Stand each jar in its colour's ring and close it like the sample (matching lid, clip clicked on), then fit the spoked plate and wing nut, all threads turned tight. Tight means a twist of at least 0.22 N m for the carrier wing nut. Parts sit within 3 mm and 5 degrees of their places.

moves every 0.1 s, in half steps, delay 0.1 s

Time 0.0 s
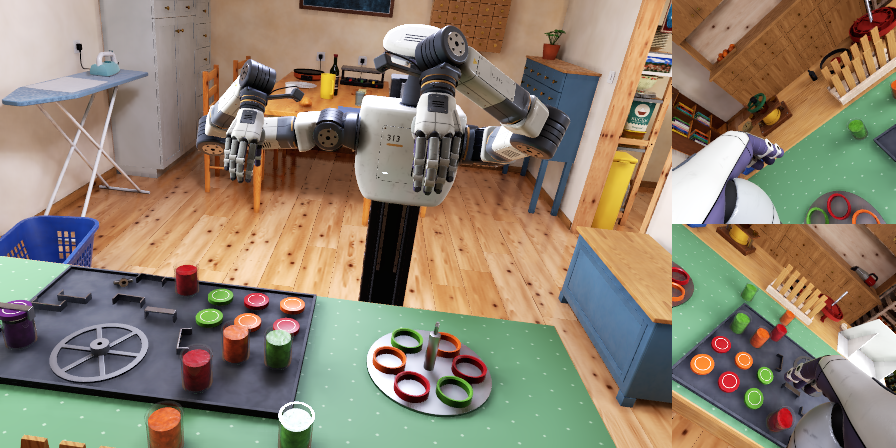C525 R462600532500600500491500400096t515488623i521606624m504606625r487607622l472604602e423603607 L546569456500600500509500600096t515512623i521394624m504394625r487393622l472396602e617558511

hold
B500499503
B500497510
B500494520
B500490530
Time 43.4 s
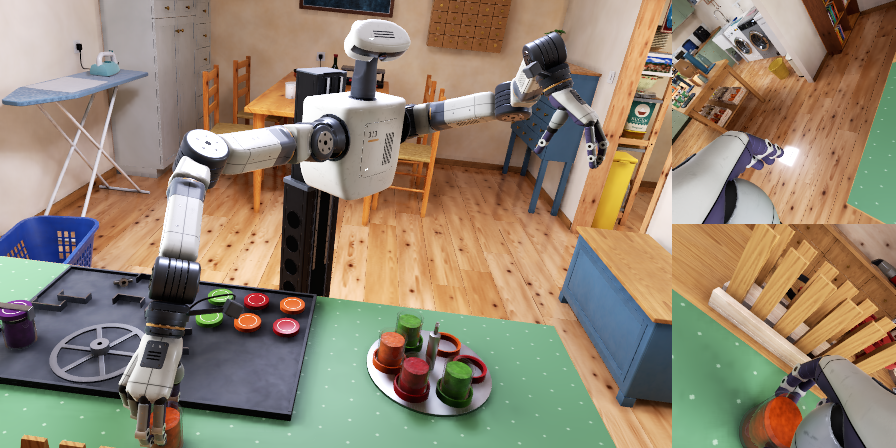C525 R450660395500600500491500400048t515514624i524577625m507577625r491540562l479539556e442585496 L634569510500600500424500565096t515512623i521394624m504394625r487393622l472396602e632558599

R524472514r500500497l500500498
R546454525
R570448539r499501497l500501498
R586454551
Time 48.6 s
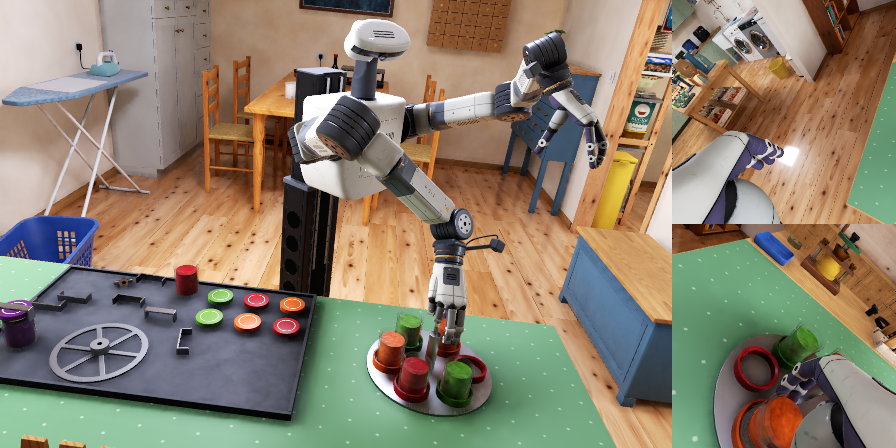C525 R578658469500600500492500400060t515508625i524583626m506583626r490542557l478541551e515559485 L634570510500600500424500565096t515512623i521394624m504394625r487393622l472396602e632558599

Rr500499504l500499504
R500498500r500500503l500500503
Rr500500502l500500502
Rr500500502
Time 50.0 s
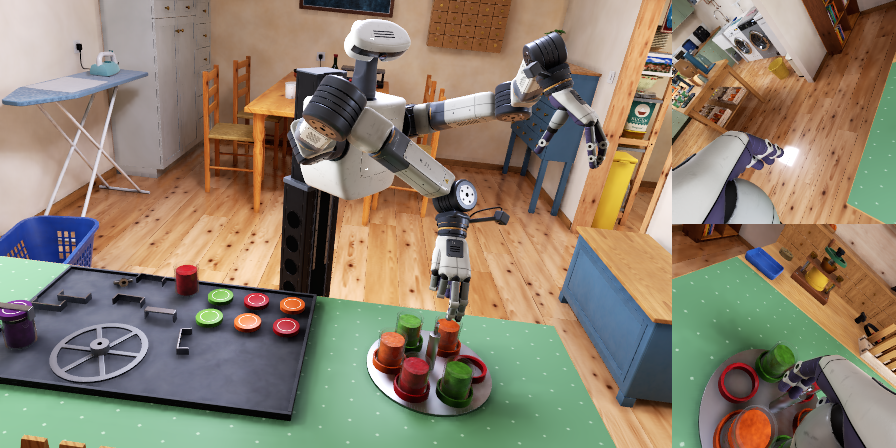C525 R574638469500600499493499400068t515506625i524588626m506589626r490540566l479539559e500548488 L635569510500600500424500565096t515512623i521394624m504394625r487393622l472396602e632558599

R397474500500490500500
R389498501501490502500
R385506503501488502500
R390508503501490502500
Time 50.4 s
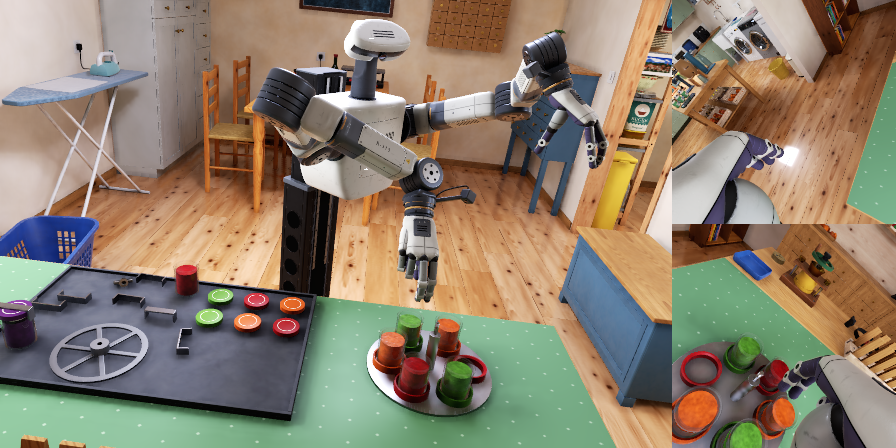C525 R556633469500600499499499400068t515506625i524588626m506589626r490540566l479539559e480550488 L634569510500600500424500565096t515512623i521394624m504394625r487393622l472396602e632558599

R399510505500490500500
R408508506500492500500e371636529
R429508508500492500500
R449506508501494502500
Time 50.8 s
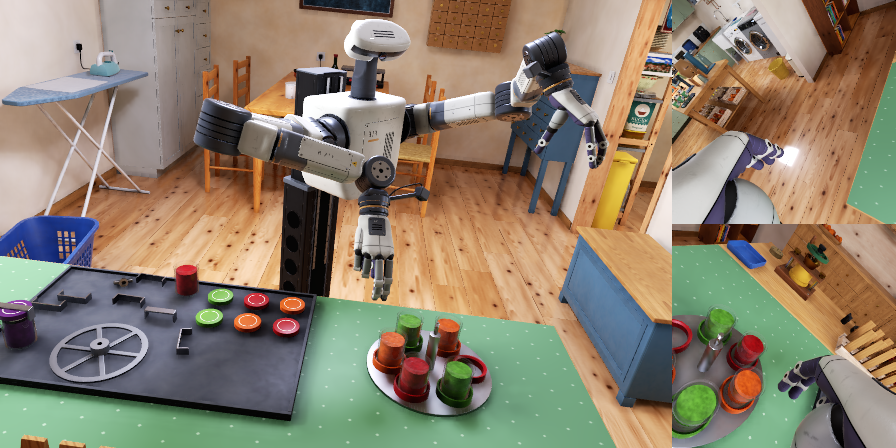C525 R534634470500600499506499400068t515506625i524588626m506589626r490540566l479539559e450570492 L634569510500600500424500565096t515512623i521394624m504394625r487393622l472396602e632558599

R459506507501496502500e464684532
R457506506501496502500e479652542
R446506507501496502500
R424506512500494500500
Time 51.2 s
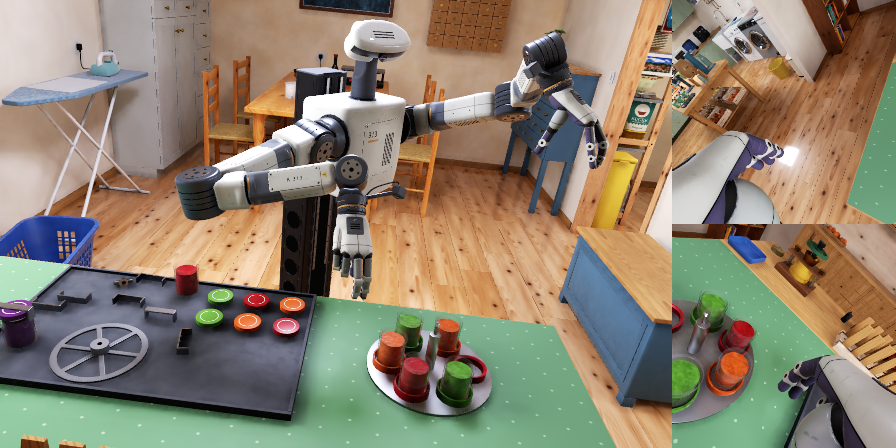C525 R525635471501600500511500401068t515506625i524588626m506589626r490540566l479539559e441607499 L634570510500600500424500565096t515512623i521394624m504394625r487393622l472396602e631558599

R401510518500492500500
R390512523499490503500
R389510526499490503500e469580632
R391510527501488502500e476560629
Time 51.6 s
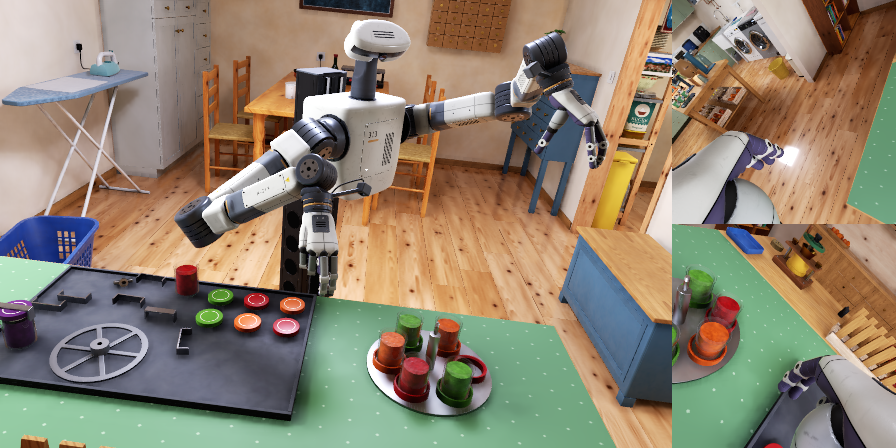C525 R506637475501600500516500401068t515506625i524588626m506589626r490540566l479539559e435633521 L634569510500600500424500565096t515512623i521394624m504394625r487393622l472396602e632558599

R391510531501488502500e485548627
R393510535498490501500e493540626
R394508538498490501500
R396508542501490502500
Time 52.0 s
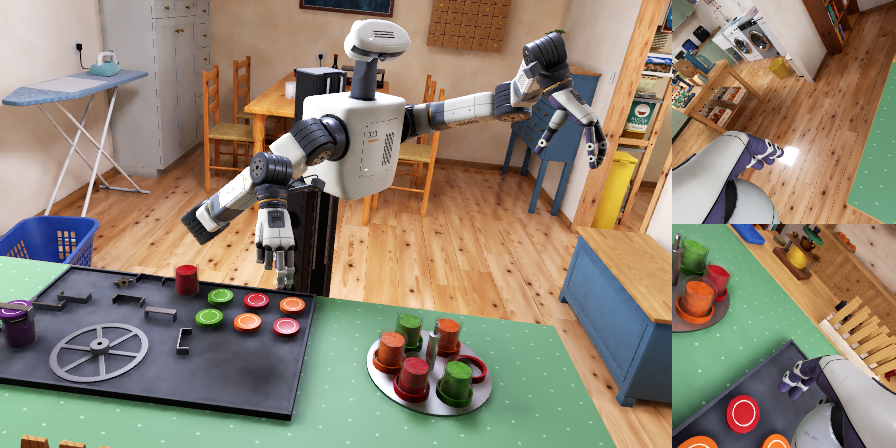C525 R484639481500600500524500403068t515506625i524588626m506589626r490540566l479539559e431644547 L634570510500600500424500565096t515512623i521394624m504394625r487393622l472396602e632558599

R397510544501488502500
R398510546500488500500
R399510547500490500500
R399510549501490502500
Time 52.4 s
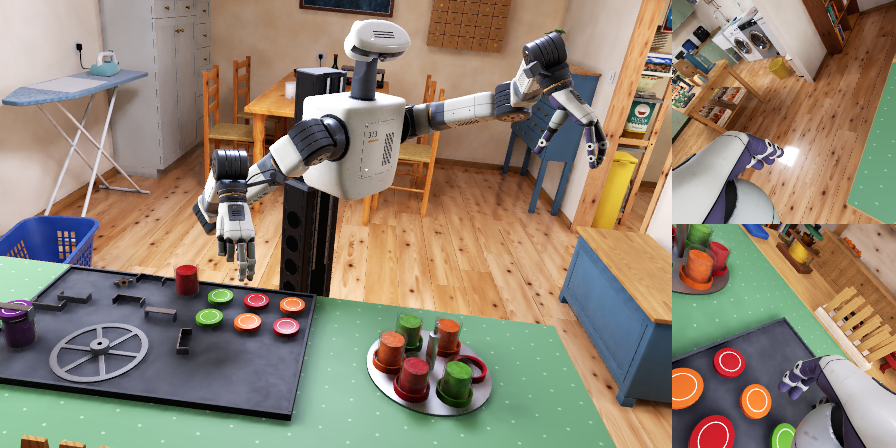C525 R462641489500600500531500405068t515506625i524588626m506589626r490540566l479539559e433647569 L634569510500600500424500565096t515512623i521394624m504394625r487393622l472396602e631558599

R401510548501490502500
R401508548501490502500
R407508546500490500500
R423508539500492500500
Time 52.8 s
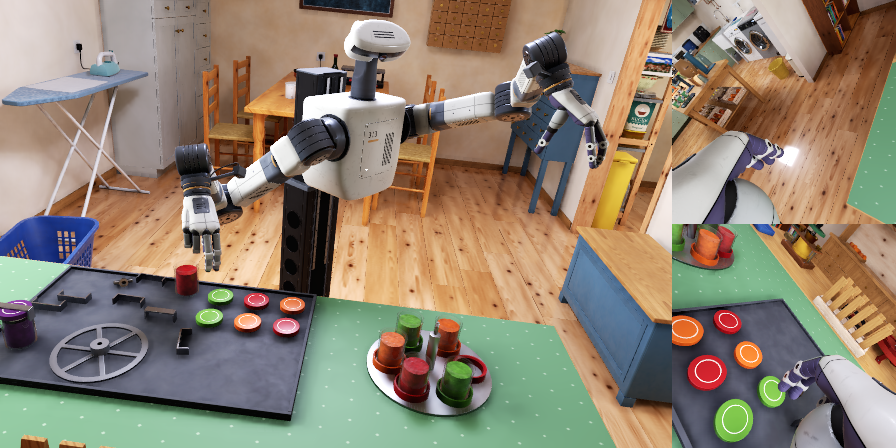C525 R439643501500600500539500408068t515506625i524588626m506589626r490540566l479539559e435645586 L634569510500600500424500565096t515512623i521394624m504394625r487393622l472396602e631558599

R444506527500494500500e503494516
R470502516
hold
R500500500501500502500
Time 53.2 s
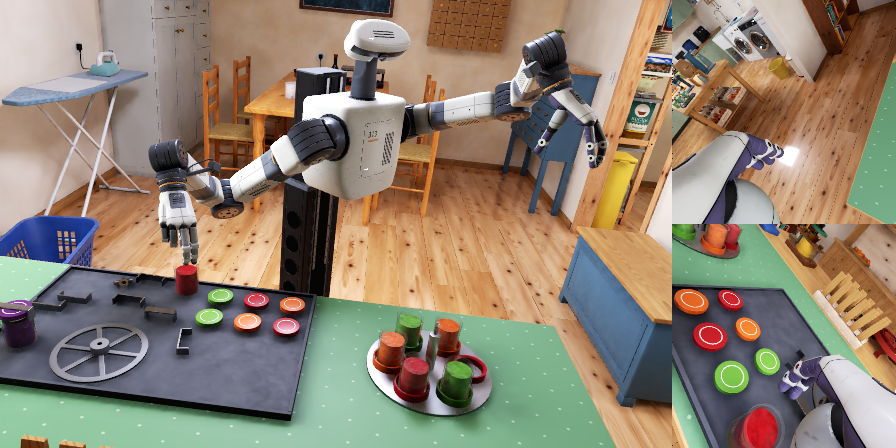C525 R429644505501600499542499409068t515506625i524588626m506589626r490540566l479539559e435644588 L634569510500600500424500565096t515512623i521394624m504394625r487393622l472396602e632558599

hold
hold
hold
R500502500
R500504500
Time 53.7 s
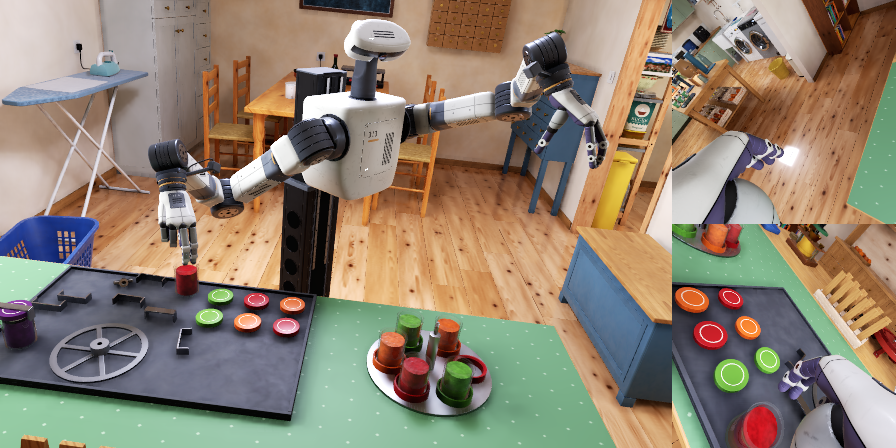C525 R429644505500600500542500409068t515506625i524588626m506589626r490540566l479539559e435644588 L634569510500600500424500565096t515512623i521394624m504394625r487393622l472396602e632558599

hold
hold
R501502497
R501518497
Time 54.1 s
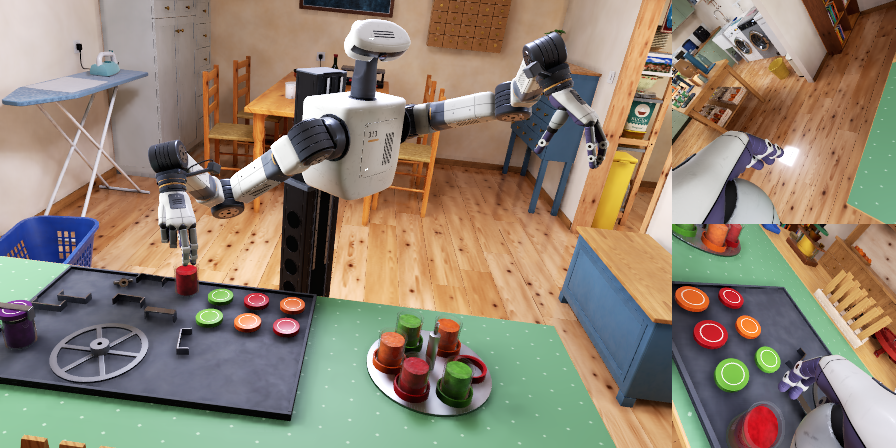C525 R429644505500600500542500409068t515506625i524588626m506589626r490540566l479539559e435644588 L634569510500600500424500565096t515512623i521394624m504394625r487393622l472396602e632558599

R501534497
R501548497
R501552497t500505500i500495500m500494500
R500548500t500511500i500489500m500488500
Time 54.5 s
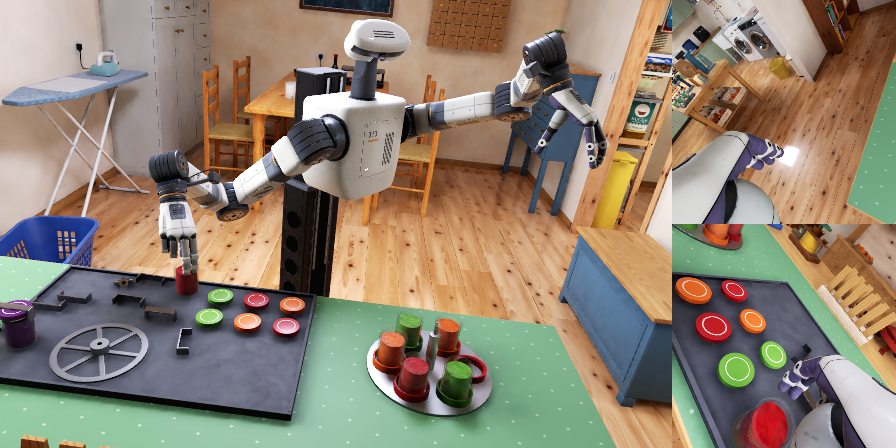C525 R429652505500600500542500409067t515506625i524588626m506588626r490540566l479539559e438647589 L634569510500600500424500565096t515512623i521394624m504394625r487393622l472396602e632558599

R500536500t500511500i500489500m500488500
R500520500t500510500i500490500m500494500
Rt501499500i500499500m500499500
R500504500502500499500t501508499i499497499m500496498r500500499l500500499
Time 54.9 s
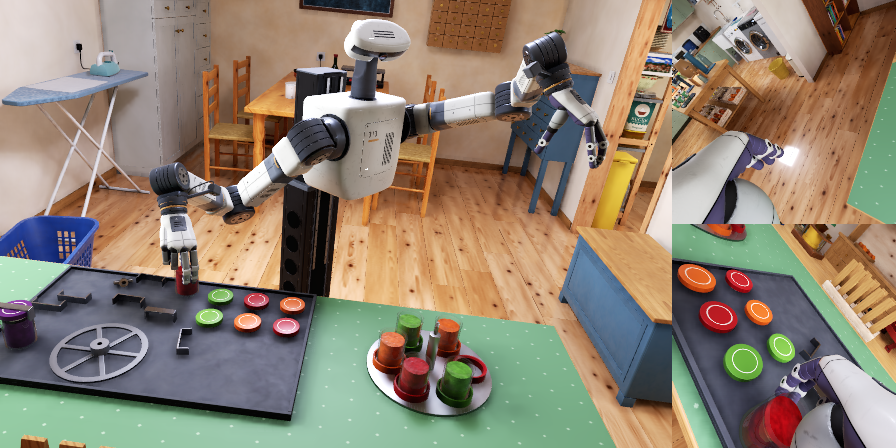C525 R430658505500600499542500409050t514513625i524578626m506579626r490540566l479539559e442649591 L634569510500600500424500565096t515512623i521394624m504394625r487393622l472396602e632558599

Rt502517497i499493498m500492497r500500497l500500497
Rt502522496i499490498m500490497
Rm500490498r500500497l501500498
Rt501522496i499488499m500488498r500500497l501501498
R504486500r500500497l501501498
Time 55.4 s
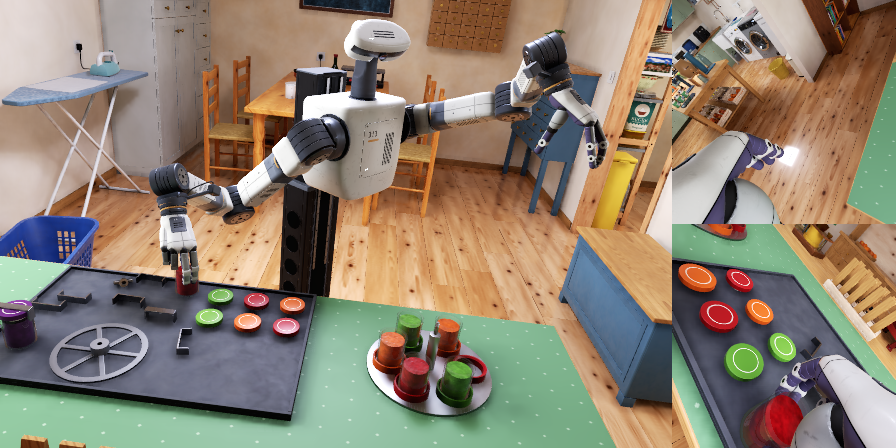C525 R430658505500600500542500409048t515515624i524578625m506578625r490540562l479540556e442649591 L634569510500600500424500565096t515512623i521394624m504394625r487393622l472396602e632558599

R514462496500498500500r500500497l500500498
R537446486500494500500r500500497l500500498
R566442475500492500500e475494463
R589452469500488500500r500501498l500501498e479500453
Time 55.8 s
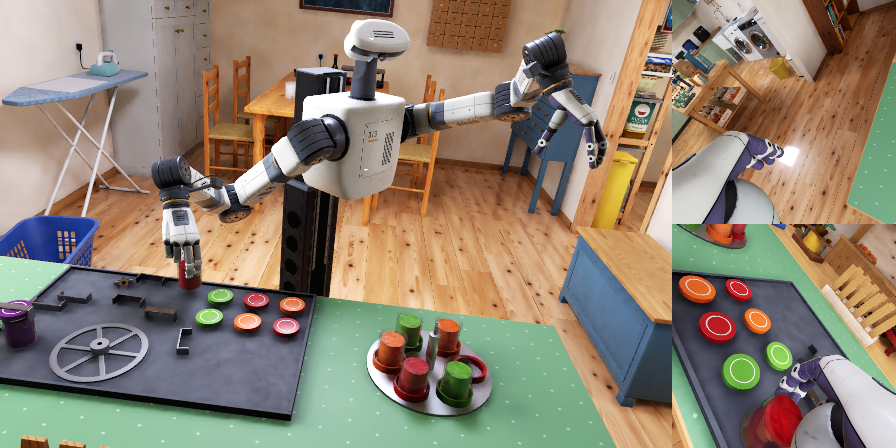C525 R433652504500600500544500410048t515515624i524577626m506578626r491540559l479540553e439647589 L634569510500600500424500565096t515512623i521394624m504394625r487393622l472396602e632558599

R601464466500488500500
R605476464500486500500
R604478462500486500500i498489498r499501499l500501499
R604478462499486498500
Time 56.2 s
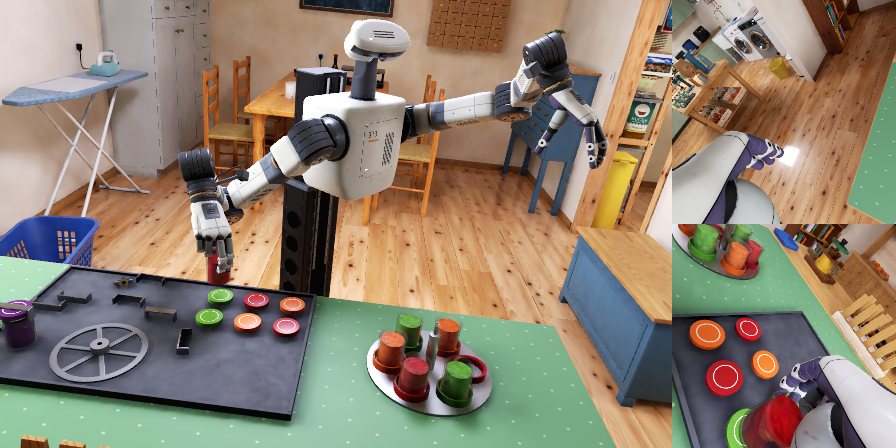C525 R453644497500600500551501414048t515515624i524577626m506578626r491541557l479541552e435647579 L634569510500600500424500565096t515512623i521394624m504394625r487393622l472396602e631558599

R604480462499488498500
R606480463499488498500r500502499
R606478463500486500500
R606478463500486500500e493480391
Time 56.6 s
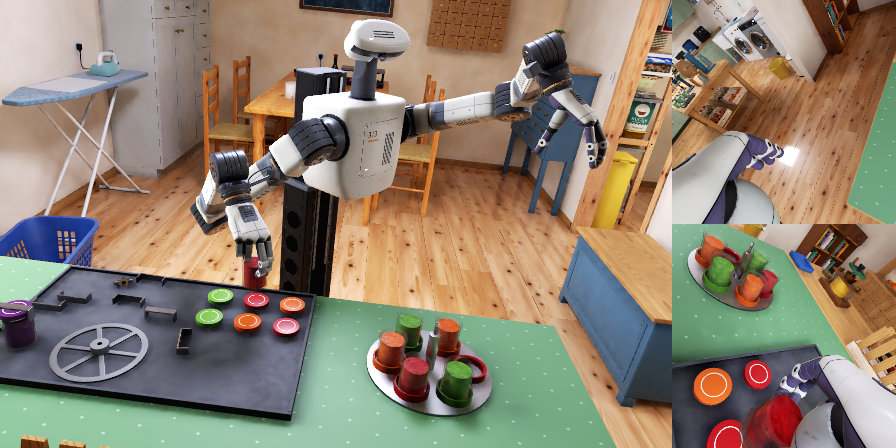C525 R477640489500600500560500420048t515515624i524577626m506577626r490542556l478542551e430644557 L634569510500600500424500565096t515512623i521394624m504394625r487393622l472396602e631558599

R604478462499486498500
R604478462499486498500
R605480464499488498500
R605480464499488498500
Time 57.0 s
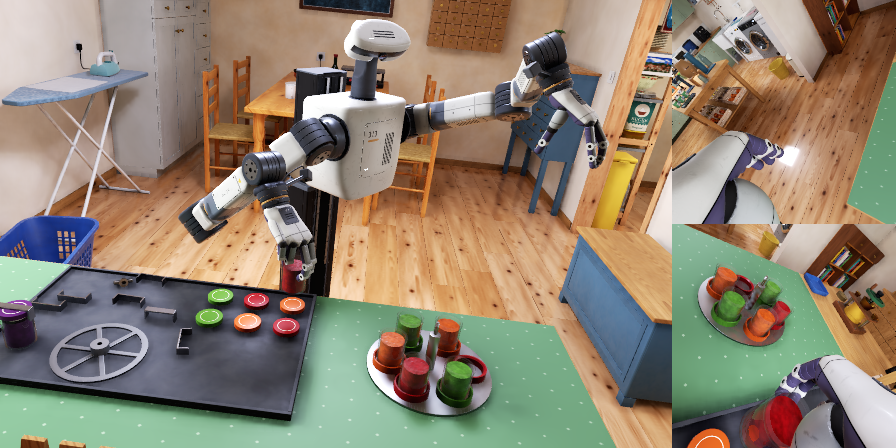C525 R496636482500600501567501426048t515515624i524577626m506577626r490543556l478542551e430640539 L634569510500600500424500565096t515512623i521394624m504394625r487393622l472396602e632558599

R606478463499486498500
R606478462500486500500
R606478462500486500500
R607478461499486498500e525382404
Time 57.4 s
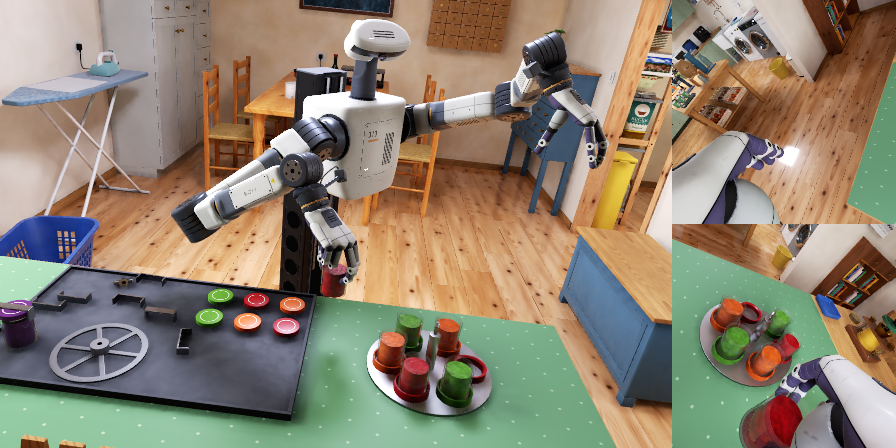C525 R518632475499600501574501432048t515515624i524577626m506577626r490543556l478542551e434626516 L634569510500600500424500565096t515512623i521394624m504394625r487393622l472396602e632558599

R608476463498486496500e529356413
R606476463499488498500
R604478462499488498500
R605476460499486498500e582314453
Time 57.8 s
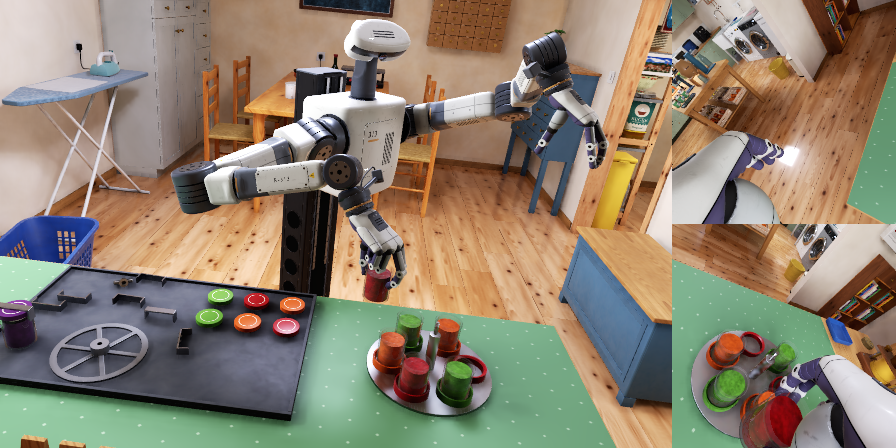C525 R542628467499600501580501441048t515515624i524577626m506577626r490543556l478542551e444585494 L634569510500600500424500565096t515512623i521394624m504394625r487393622l472396602e632558599

R606476462499486498500e602348463
R608476463498486496500
R610478462498486496500
R608486463501486497500
